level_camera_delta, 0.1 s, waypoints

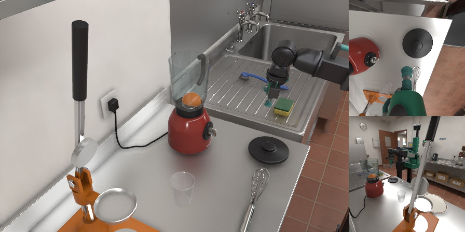R 300 623 929, -11 99 4, 97 12 -19, 40. Camera 836, -2 58 81, 100 3 0

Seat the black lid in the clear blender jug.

R525568493498501497500
